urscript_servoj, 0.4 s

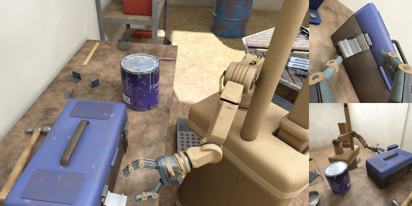R joints -110 63 84 65 -61 23, 7 550 125, 30 93 -23, 55 3 83, 65, tips 0 -40 122, 10 39 123, -10 40 123. Torso joints 503. Camera -313 736 690, 62 -48 -62, -61 -79 1
servoj([-1.9118, 1.1048, 1.4601, 1.1350, -1.0650, 0.3957])
rq_move(99)
set_thumb([0.000, -0.040, 0.122])
set_index([0.010, 0.039, 0.123])
set_middle([-0.010, 0.040, 0.123])
set_torso([0.503])

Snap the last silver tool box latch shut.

servoj([-1.9058, 1.1384, 1.4383, 1.0857, -1.0893, 0.4297])
set_middle([-0.010, 0.039, 0.123])
